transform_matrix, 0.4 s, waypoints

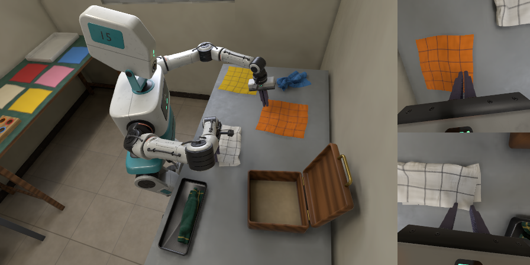R 341 -133 16, 0 0 -100, -29 -96 0, 37. L 643 128 87, 20 -6 -98, -93 29 -21, 4. Base. Camera 380 -800 1052, -9 63 -77, 99 -3 -15
right matrix: 0.956 -0.293 0.005 0.341 -0.293 -0.956 -0.004 -0.133 0.006 0.002 -1.000 0.016; gripper: 0.037
left matrix: -0.300 -0.932 0.204 0.643 -0.954 0.293 -0.062 0.128 -0.002 -0.213 -0.977 0.087; gripper: 0.004
base: 0.000 0.000 0.000

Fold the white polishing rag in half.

right matrix: 0.956 -0.293 0.005 0.342 -0.293 -0.956 -0.003 -0.133 0.006 0.001 -1.000 0.012; gripper: 0.034
left matrix: -0.300 -0.932 0.204 0.643 -0.954 0.293 -0.063 0.128 -0.001 -0.213 -0.977 0.087; gripper: 0.007
